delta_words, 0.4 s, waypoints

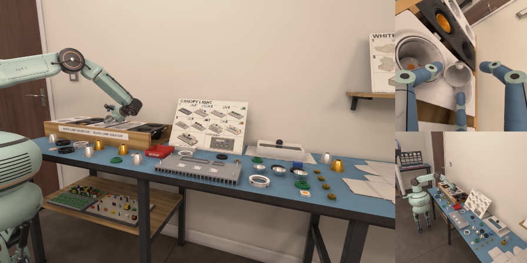R -534 212 1265, -76 34 56, 39 -47 80, 72, tips 0 -44 147, 38 22 147, -38 22 147. Base. Camera 1150, 1 22 98, 100 -3 0

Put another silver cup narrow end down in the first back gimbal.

R left 12 down 10 away 8 cw 1 close 26t500513500i489494500m512493500 B500500500
